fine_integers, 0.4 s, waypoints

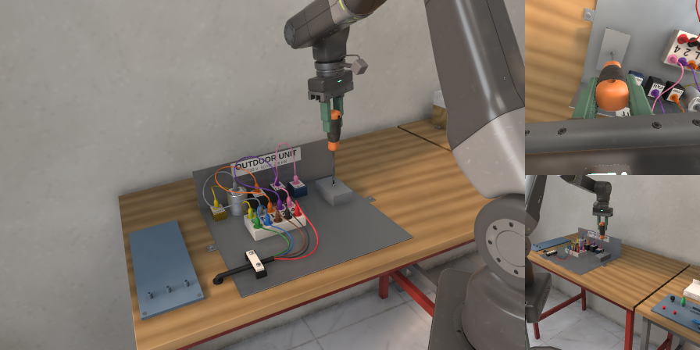R 450 -384 984, -4 2 -100, 36 93 1, 31. Base. Camera 168 496 1333, 43 -78 -46, -89 -44 -10
44964,-38354,98381,-5661,-30473,-242,3108,0,0,0

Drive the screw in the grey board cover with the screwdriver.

44964,-38354,99181,682,-30944,-127,2170,-45,-9,-1
